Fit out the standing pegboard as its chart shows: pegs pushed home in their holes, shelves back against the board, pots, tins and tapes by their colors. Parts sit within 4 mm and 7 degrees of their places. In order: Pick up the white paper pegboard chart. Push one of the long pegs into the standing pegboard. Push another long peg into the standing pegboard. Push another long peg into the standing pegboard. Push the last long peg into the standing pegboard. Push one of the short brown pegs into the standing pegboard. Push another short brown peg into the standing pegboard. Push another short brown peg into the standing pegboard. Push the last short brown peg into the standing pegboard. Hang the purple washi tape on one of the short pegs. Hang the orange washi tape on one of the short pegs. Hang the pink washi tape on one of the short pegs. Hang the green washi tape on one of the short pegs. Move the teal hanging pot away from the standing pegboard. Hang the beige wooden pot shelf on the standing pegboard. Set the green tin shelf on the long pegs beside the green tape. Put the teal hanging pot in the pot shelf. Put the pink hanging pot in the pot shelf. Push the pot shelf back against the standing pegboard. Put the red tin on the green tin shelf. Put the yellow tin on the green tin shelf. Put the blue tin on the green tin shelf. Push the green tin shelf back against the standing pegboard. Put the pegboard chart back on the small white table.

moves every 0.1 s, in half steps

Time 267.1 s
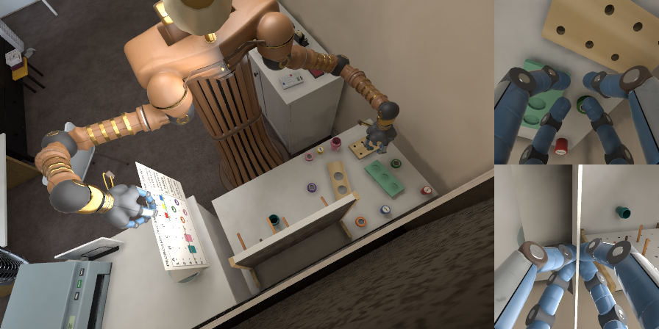C564 R382696302519598510593485467003t500490678i512500678m500512678r489500678e299669360 L622815410508599491485510598028t500524679i524500679m500476679r476500679e579768511

L578504575511494511500
L572504572511496509500
L554508559508496507500
L537510541505498504500
L517506522
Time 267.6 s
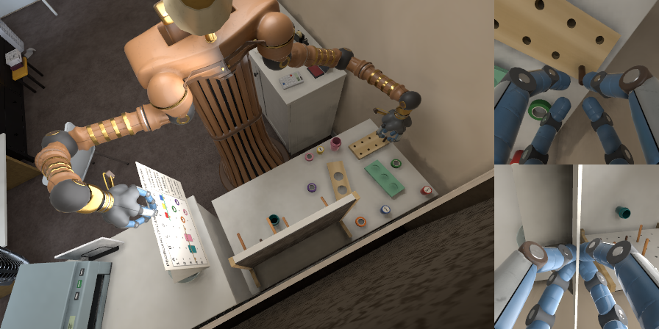C564 R383696302519598510593485467003t500490678i512500678m500512678r489500678e299670360 L639817427499600499481500598028t500524679i524500679m500476679r476500679e583761514

hold
hold
hold
L499500502
hold
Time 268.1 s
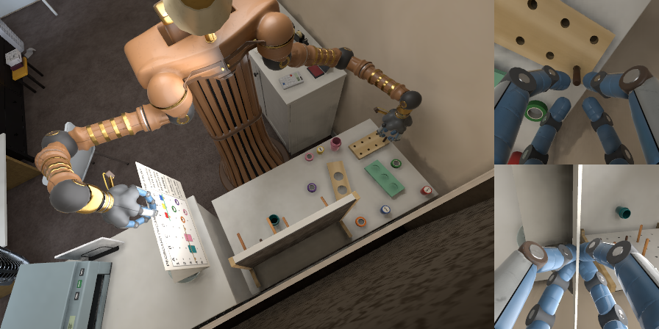C564 R383696302519598510593485467003t500490678i512500678m500512678r489500678e299670360 L639818427500600500481500598028t500524679i524500679m500476679r476500679e583761514

L499500502
L497500501
hold
hold
L501520503
L501540503
